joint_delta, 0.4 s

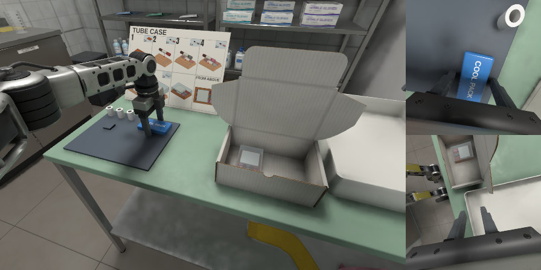R joints 105 47 -77 75 105 -109 -51, 494 -269 266, 1 21 -98, 100 -8 0, 32. L joints 86 31 -94 46 91 -84 101, 596 305 23, 0 0 -100, 100 -8 0, 76. Torso joints 328. Base. Head 13 39. Camera 123 20 412, 75 18 -64, 23 -97 0

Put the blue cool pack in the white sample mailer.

R500500500501500500500500 L508502503505500491473473 B500500500 E501500
